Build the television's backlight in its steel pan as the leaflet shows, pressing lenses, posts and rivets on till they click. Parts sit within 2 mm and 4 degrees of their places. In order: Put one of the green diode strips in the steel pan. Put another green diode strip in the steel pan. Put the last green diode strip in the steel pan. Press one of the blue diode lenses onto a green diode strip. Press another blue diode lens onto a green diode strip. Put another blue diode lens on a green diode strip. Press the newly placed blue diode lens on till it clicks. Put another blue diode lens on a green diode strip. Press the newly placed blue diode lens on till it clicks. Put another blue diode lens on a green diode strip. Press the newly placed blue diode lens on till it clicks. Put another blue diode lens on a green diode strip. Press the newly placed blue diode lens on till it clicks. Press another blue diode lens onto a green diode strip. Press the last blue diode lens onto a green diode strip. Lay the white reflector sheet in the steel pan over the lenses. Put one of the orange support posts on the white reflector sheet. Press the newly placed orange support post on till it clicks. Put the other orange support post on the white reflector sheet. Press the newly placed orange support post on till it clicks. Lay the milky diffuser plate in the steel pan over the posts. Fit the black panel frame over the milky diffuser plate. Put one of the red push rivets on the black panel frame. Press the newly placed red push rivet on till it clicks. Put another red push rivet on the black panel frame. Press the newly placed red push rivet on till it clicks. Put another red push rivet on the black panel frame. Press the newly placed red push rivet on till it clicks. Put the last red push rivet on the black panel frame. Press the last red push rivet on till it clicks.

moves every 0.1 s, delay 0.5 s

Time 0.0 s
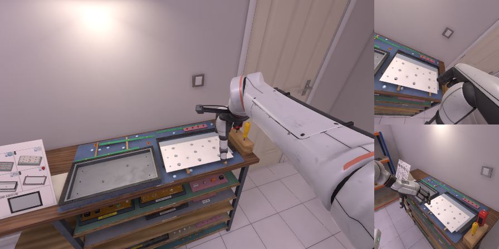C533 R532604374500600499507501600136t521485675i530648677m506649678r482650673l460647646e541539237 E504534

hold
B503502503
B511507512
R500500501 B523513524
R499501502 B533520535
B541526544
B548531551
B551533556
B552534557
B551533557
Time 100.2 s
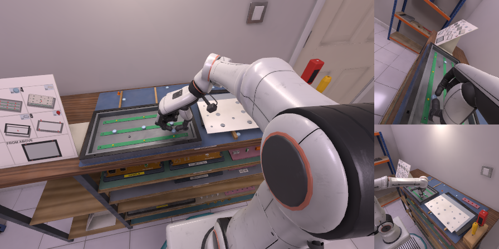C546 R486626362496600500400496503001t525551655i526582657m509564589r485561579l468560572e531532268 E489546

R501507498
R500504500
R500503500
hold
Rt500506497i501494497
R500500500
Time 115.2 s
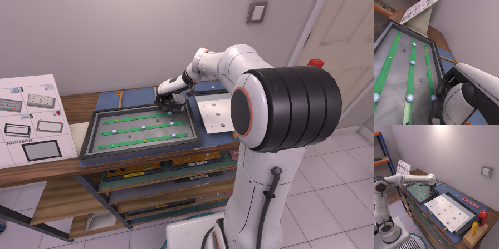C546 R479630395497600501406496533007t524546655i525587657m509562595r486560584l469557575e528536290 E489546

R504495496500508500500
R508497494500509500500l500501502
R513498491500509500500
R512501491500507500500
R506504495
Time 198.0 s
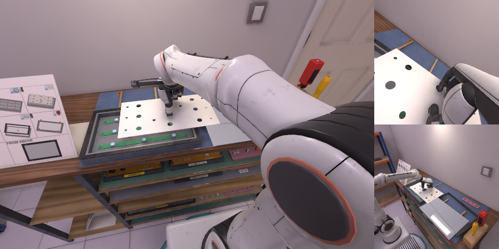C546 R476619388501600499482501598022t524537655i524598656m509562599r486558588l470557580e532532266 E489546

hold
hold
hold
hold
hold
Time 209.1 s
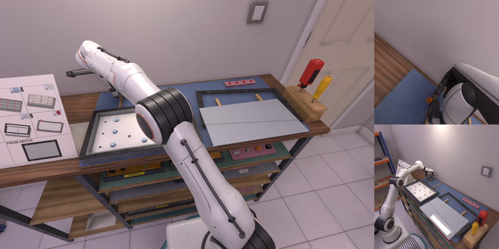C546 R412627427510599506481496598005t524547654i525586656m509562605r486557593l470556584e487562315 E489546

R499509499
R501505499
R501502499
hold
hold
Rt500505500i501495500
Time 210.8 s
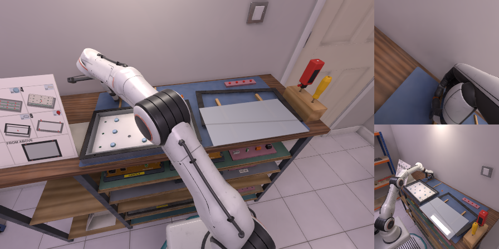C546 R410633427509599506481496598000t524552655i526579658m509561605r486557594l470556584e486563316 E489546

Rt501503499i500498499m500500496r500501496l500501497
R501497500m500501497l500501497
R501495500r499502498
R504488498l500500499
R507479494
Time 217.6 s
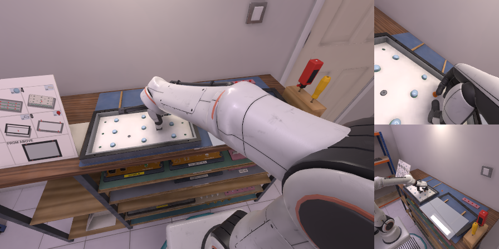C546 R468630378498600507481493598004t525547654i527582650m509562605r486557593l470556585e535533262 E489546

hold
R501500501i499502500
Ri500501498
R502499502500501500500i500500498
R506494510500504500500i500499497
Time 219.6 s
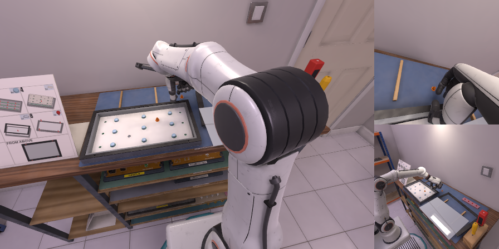C546 R489623415501600502539498592006t525547654i525587657m509562605r486557594l470556585e522535287 E489546

R500499499
hold
hold
hold
R497505500
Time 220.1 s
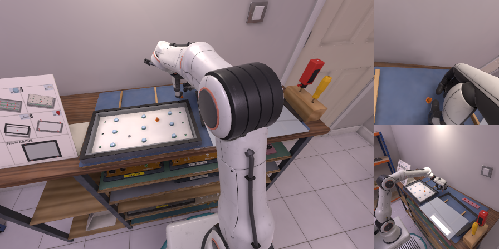C546 R495627426502600503553497585006t525547654i525587657m509562605r486557594l470556585e518540299 E489546

R495511501
R496513501
R499509501
R500506500
R501503499
R501501499
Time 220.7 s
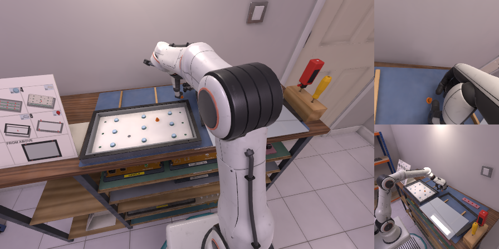C546 R495628426503600503553496585006t525547654i525587657m509562605r486557594l470556585e518540300 E489546

hold
hold
Rt500503500i501494500
hold
Rt500503500i501494500
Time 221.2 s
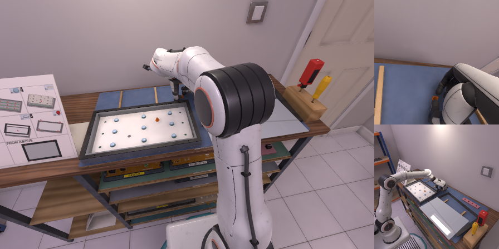C546 R493633427503600503553496585006t525547654i525587657m509562605r486557594l470556585e517541302 E489546

Rt499503500i500494500
Ri500494500
Rt500503500i500498499
Rt501501499i501498498
Rt501503498i501496497m500500497r500500497l500500497
Rt501502498m500500495r500500496l501500496
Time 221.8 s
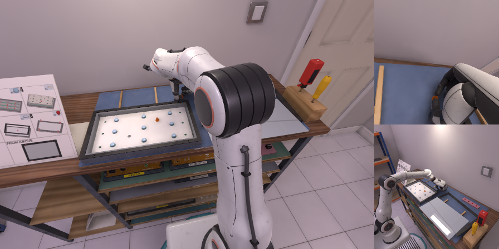C546 R493633427503600503553496585000t525550655i526581657m509562605r486557594l470556585e517541302 E489546

Rt500504498r500500496
Rm500500495r500500496l501501496
Rm500500496r500501496
Rm500500496l500501497
hold
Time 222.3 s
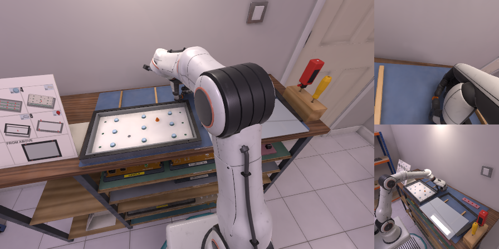C546 R493633427503600503553496585000t524551654i526579657m509562603r486557592l470556583e517541302 E489546

Rr500501498
R500497499
R500495499
R499488497
R497480493
R490476483
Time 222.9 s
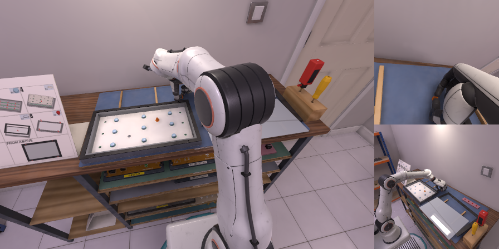C546 R493633427503600503553496585000t524551654i526578656m509562596r486558586l470557578e517541302 E489546

R480478472
R473483463
R471490459
R471495458
R470499457
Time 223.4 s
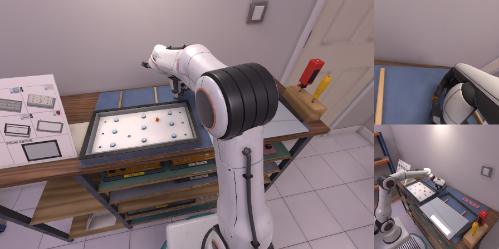C546 R493630426503600503553496585000t524551654i526578656m509562596r486558585l470557577e517540300 E489546

R469500456
R470500457
R470500457
R470500457
R469501457
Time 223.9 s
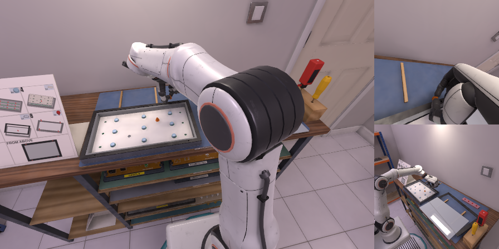C546 R479621407503600504553495585000t524551654i526578656m509562596r486558585l470557577e518536288 E489546

R469501457
R470502458
R471503459498500501500
R475506465
R481510473
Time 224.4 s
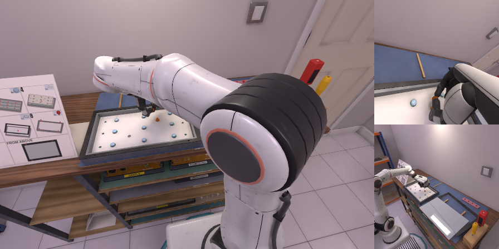C546 R462621384503600505553494584000t524551654i526578656m509562596r486558585l470557577e519534279 E489546

R489510483
hold
hold
R501499500
hold
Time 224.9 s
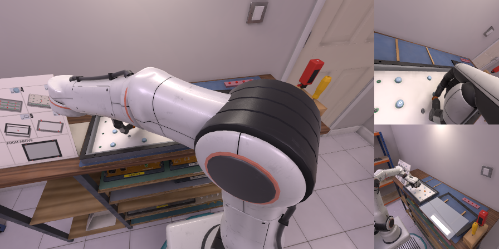C546 R446622362503600505553495584000t524551654i526578656m509562596r486558585l470557577e516534276 E489546

R499502501
R497507504
R497509504
R499507502t501504499i500497499m500501500
R500505500
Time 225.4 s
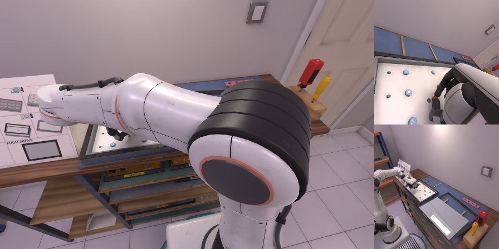C546 R442625358503600503553496585000t524551654i526578656m509562596r486558585l470557577e515534276 E489546

R501504500
R501504500
R501503500
R501503499
R501502499i501495498
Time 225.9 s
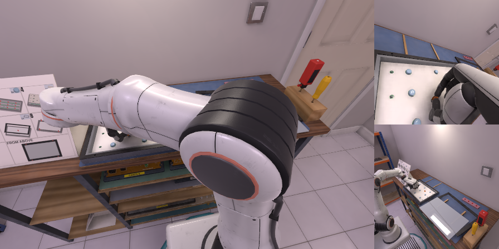C546 R441628359503600503553496585000t524551654i526578657m509562596r486558585l470557577e513535277 E489546

R501502499t500504499i501494498m500500499r499501499l500501499
Rt500504498i501494497m500500497r499501498l500501498
Rt500505498i501493497m500501496r500501497l500501497
hold
Rm500501497r500501497l500501498
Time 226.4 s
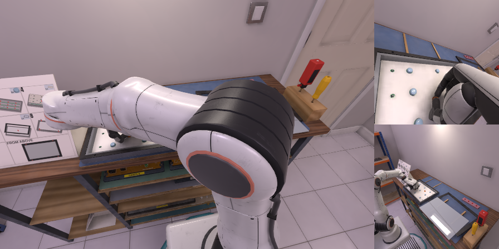C546 R441630359502600503553496585000t525552654i526579657m509563596r486558585l470557577e512535278 E489546

Rt500503499i500496498m500500499r500500499
R501501499t500500499i500499500m500499502r500500501l500500501
R501498499t500499500i500501500m500499502
R501493499t500498500i500502500
R500489498t500497501i500503500
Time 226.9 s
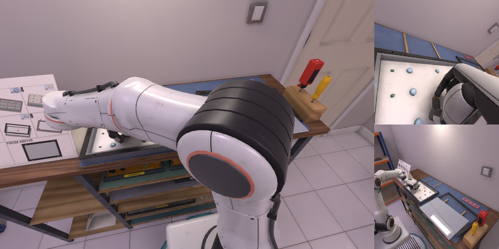C546 R441630359502600503553496585000t525552654i526578657m509564591r486560581l469558574e512535278 E489546

R499489495t500495501i499506500m500500503r500499502l501499502
R497492491i499506500m500499508r500497504l501498504
R495497487t500498500m500500509r500496505l501499503
R495502488m500500507r500497505l500500502
R498507494m500499504r500500503l500500502
R500511499m499500503r500500503l500500502
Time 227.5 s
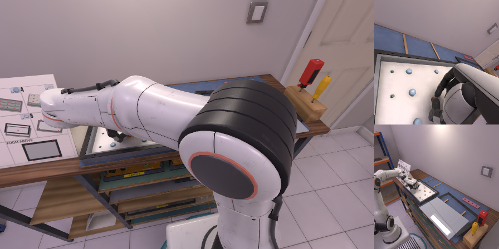C546 R441628359502600503553496585000t524550654i526580657m509563592r486560582l468559575e513535277 E489546

R501514500m499500503r500500503l500500502
R501518499i499502502r500500503l501500502
R501522499i499504504r500501502l501500502
R501523498r500501502l500500502
R501523498i498506508l500499502
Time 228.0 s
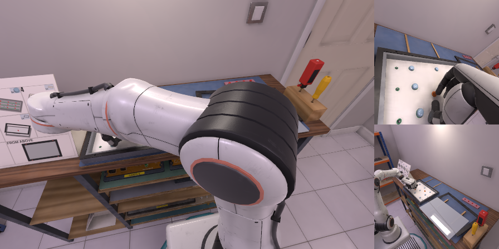C546 R439627354502600504553495584006t524547654i525586656m509562602r486555589l469557579e513535276 E489546

R500518498i498507510r500501501
R500511498i498507511
R501503498i498509512l501499501
R501495499i498509510
R502494500i498509508
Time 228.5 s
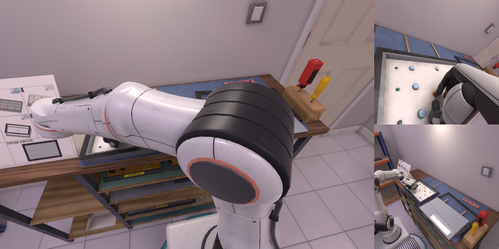C546 R438629355502600507553494584004t524547654i526583650m509561605r486556593l469557582e511535277 E489546

R503496501
Ri499505502
Ri499503500
Ri498502499
R509498503499499500500t500498500i498504498
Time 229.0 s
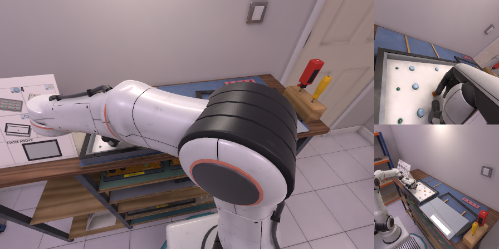C546 R438627354503600505553494585006t524547654i525586659m508562605r486557594l470555584e513535276 E489546

R522494507499497501500t500492500i498509497
R535492511499496501500t499487500i498513496
R544493513499495501500t499489500i499507497
R548494514500493500500i500502498
R549495514500493500500
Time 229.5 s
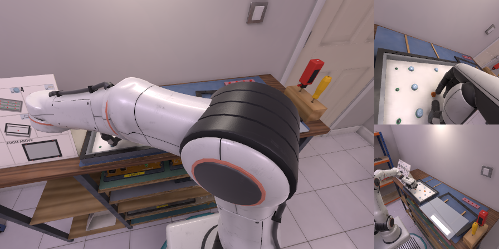C546 R439626354503600504553496585008t524547654i524590661m508562605r486557594l470555585e513535276 E489546

R550495515501494500500i500498500
R550496515501494500500i500499500
R550496515501494499500
R550495515501494499500
R550495515501494499500
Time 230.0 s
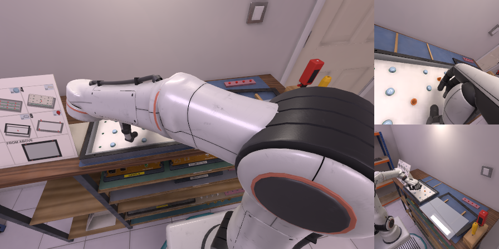C546 R457623360501600501545498589027t523534654i523602657m508562605r486557594l470555585e528532269 E489546

R550496515501494499500
R550496515501494499500
R550496515501494499500
R550496516501494499500
R549496516502494499500
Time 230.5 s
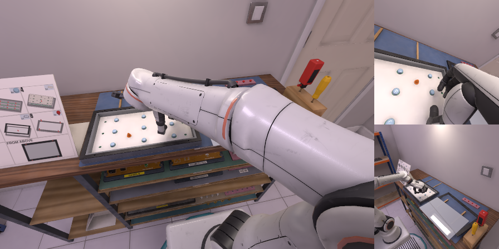C546 R484621368500600501534499594027t523533654i523600656m508562605r486557594l470555585e540533255 E489546

R550495515502494499500
R551495515501494499500
R551496516501494499500
R550497516501494499500
R550496515502494498500
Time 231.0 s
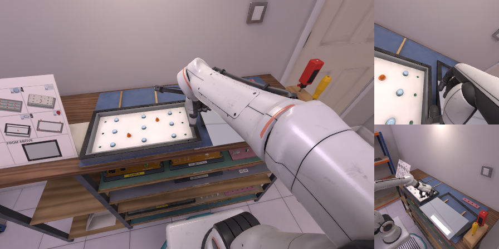C546 R510619376500600501521499598027t523533654i523600656m508562605r486557594l470555585e538535245 E489546

R550496514503494498500
R546497512506494499500
R542497510511494499500
R534498507514496499500
R524499503515497499500
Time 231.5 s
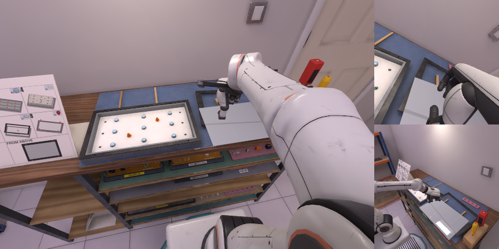C546 R537617385499600502509498600027t523533654i523600656m508562605r486557594l470555585e529534249 E489546

R516500501515498500500
R511501499515499500500
R507502498515500500500
R504501498514500500500
R502501498511500500500
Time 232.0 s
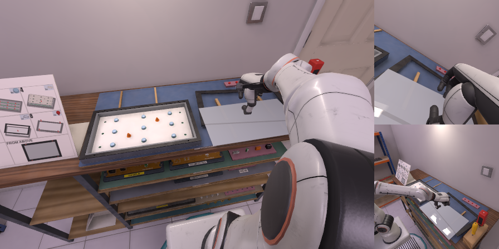C546 R561616392499599516498484599027t523533654i523600656m508562605r486557594l470555585e527533257 E489546

R500501499507500500500
hold
hold
hold
hold
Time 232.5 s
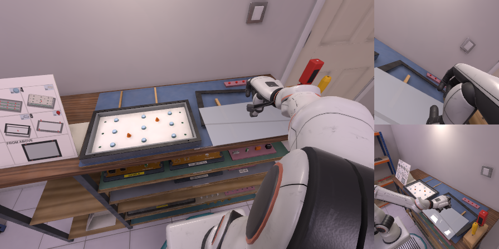C546 R567615393498591542495458590027t523533654i523600656m508562605r486557594l470555585e524533255 E489546

hold
R499500500
hold
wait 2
B494500500
B482499500
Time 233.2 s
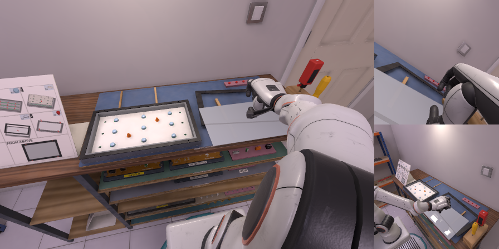C546 R567616393498588548496452588027t523533654i523600656m508562605r486557594l470555585e523534254 E489546

B467499499
B454499499
B446499499
B444499499
B448499499
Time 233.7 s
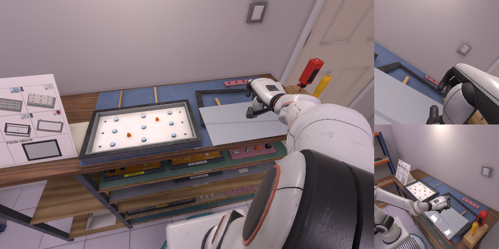C546 R567616393498588548495452588027t523533654i523600656m508562605r486557594l470555585e523533254 E489546

B457499500
B469499500
B484500500
hold
hold
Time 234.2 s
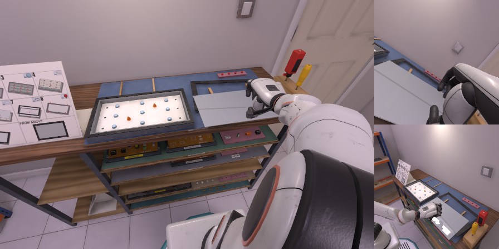C546 R567616393498588548495452588027t523533654i523600656m508562605r486557594l470555585e522534257 E489546

hold
hold
R500501500
R499511501
R498522502
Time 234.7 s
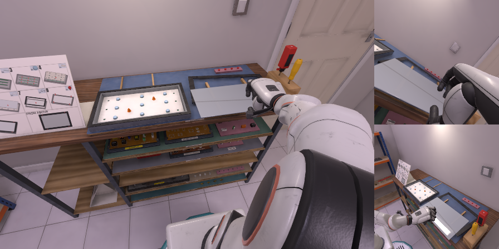C546 R567616393498588548496452588027t523533654i523600656m508562605r486557594l470555585e523534254 E489546

R498528502500499501500
R499527503
R499524507
R497519512
R496510517
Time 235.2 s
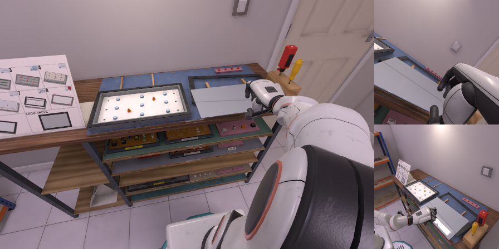C546 R566619394498588548495452588027t523533654i523600656m508562605r486557594l470555585e524533255 E489546

R496502519
R497499512
R499500504
hold
hold
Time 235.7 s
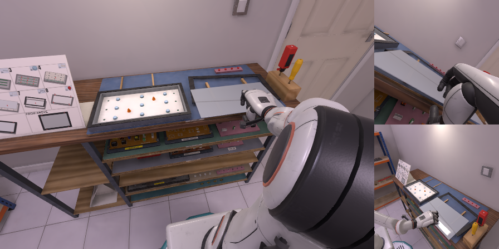C546 R565632398497588548495452588027t523533654i523600656m508562605r486557594l470555585e530532264 E489546

R500495499
R500489500
R500483501
R500478502
R499471503
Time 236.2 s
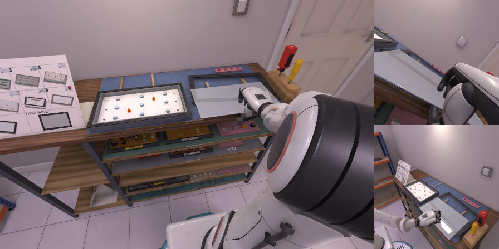C546 R564632402497588548495452588027t523533654i523600656m508562605r486557594l470555585e532532268 E489546

R498466505t500502500i500497500
R498464508t501506499i501496499m500500499r500500499l500500499
R498464510t501511497i501492497m501500496r500500496l500501497
R497465512t501517495i502487495m501500495l501500496
R496465515t501516495i502487495m500500495r500500496l501501496
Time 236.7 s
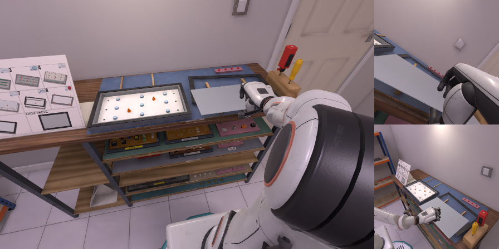C546 R564624403497588548495452588027t523533655i523600656m508562605r486557594l470555585e530532265 E489546

R496467518t502512496i502490496m500500495r499500496l501501496
R496470520t501506498i501496499m500500496r499500496l501501496
R495473521m500500496r500501496l500501497
R494476522m500500496r500501496l500501497
R494479523m500500496r500501496l500501497
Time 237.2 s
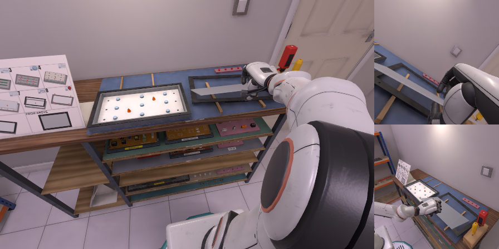C546 R563605409497588548495452588008t524546652i525589652m509562601r486557590l470556581e528533261 E489546

R495482522t500499500i499502501m500500496r500501496l500501497
R495486520t501512497i501488498m500501496r500501496l500501497
R495489518i501488498m500501496l500501497
R496492515m500502498r499502498l500501498
R497495511t502511495i502490495m500502499
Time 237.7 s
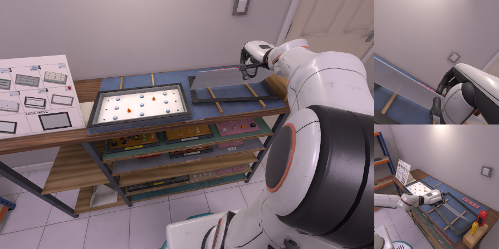C546 R560591420497588547495453588000t525554649i527583651m509562594r486558584l470558576e531532265 E489546

R498498506t502509495i502491495r499502499
Rt502512496i502488495r500502500l500500501
R500500500t502511497i502489496
Rt502513495i502487494m500500501
Rt502515493i503486492l501500500
